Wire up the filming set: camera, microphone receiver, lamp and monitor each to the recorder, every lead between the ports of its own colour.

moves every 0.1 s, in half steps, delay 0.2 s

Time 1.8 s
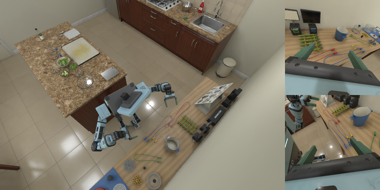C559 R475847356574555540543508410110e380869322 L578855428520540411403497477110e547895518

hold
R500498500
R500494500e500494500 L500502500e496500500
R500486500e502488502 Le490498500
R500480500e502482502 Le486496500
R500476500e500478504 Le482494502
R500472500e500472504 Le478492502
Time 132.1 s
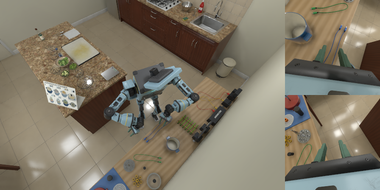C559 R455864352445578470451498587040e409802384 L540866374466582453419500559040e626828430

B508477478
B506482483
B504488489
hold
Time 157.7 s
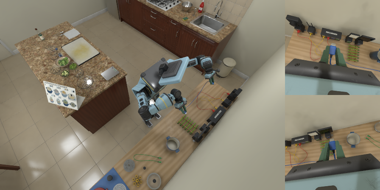C559 R592795382545576453428500431020e502772371 L676796462541580457428500431020e665796548

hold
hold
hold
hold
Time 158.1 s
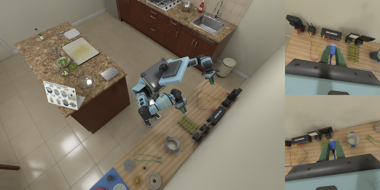C559 R592795382545576453428500431020e502772371 L676796463541580457428500431020e665796548

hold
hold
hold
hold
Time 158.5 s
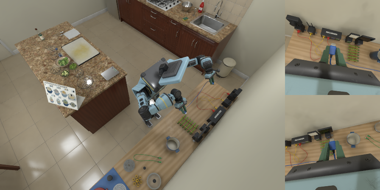C559 R593795382545576453428500431020e502772371 L676796463541580457428500431020e665796548

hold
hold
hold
R510526500 L502526494
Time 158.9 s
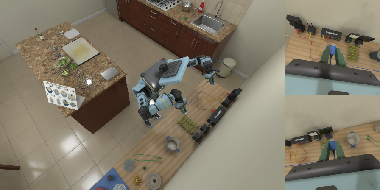C559 R593795382545576453428500431020e502772371 L676796463541580457428500431020e665796548

R520556498 L506556486
R530584496 L512584480
R534598496 L514598476
R536606496502500502500e532540486 L512606474
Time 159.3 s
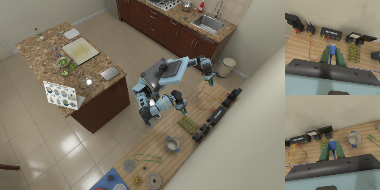C559 R596806381545576453428500431020e505776369 L677806460542580457428500431020e666801550

R536606498e536538490 L510606474502500502500
R536606498e538544492 L512604474e502530502
R536606496e540550492 L512606474
R536600496e538546496 L512600474
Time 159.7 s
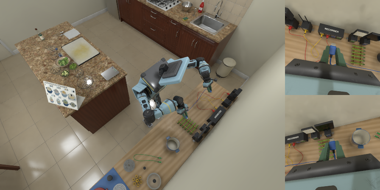C559 R603826381544577454428500431020e511783368 L680827455541581458428500431020e666807550

R534612496502500502500e542556496 L510612474
R536604496e542554500 L512602474500502500500
R536604496e540556502 L512606476
R536606496500500500500e542560506 L512606474500500502500
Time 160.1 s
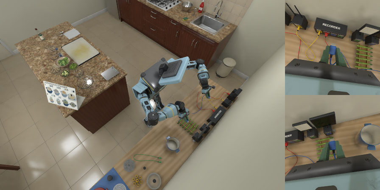C559 R610848380544577454428500431020e519794366 L682849450541581458428500431020e667814549

R534604496e538560508 L512602472
R534600492e538558512 L516598472
R536590488502500500500e534554514 L518590472
R536580482e530548514 L522578470500500500500
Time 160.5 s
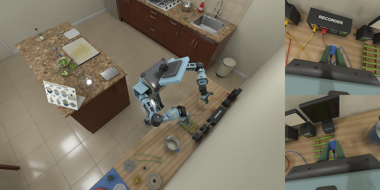C559 R618871380544577454428500431020e528806368 L685872444540582458428500431020e667823545

R534570476 L526568468
R532560472 L528558466
R532550468 L528550466
R532546466 L530546466
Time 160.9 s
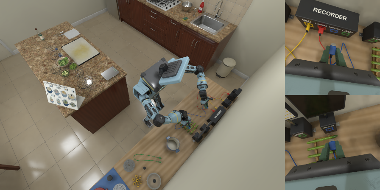C559 R627889375543578455428500431020e536819371 L691889437540582458428500431020e667831536

R532542468 L530542468
R526534472 L526534474
R518526480 L520526480
R510514488 L510514490
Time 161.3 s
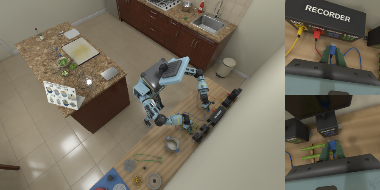C559 R633898369543578455428500431020e539824374 L697898431540582458428500431020e666835529

R504506496 L502504496
L502500500
hold
L500500500
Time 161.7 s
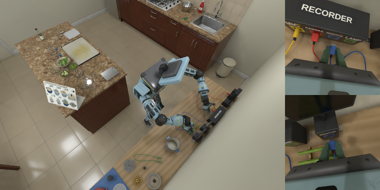C559 R635900367544578455428501431020e541827376 L699900429540582458428500431020e665837526

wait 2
L504502500
L508504498
L510504496
L510502494
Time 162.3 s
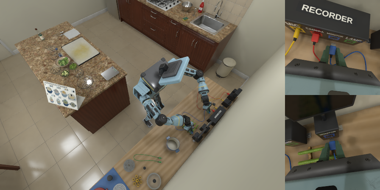C559 R635900367544578455428501431020e541827376 L699901429540582458428500431020e665837526

L510500492
L508500492
L508500492
L508500492
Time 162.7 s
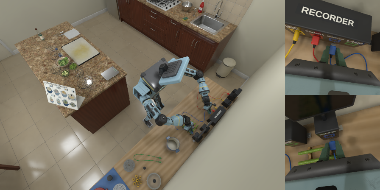C559 R635900367544578455428501431020e541827376 L701901427540582458428500431020e665837524

L508500490
L508500490
L506500490
L508500492
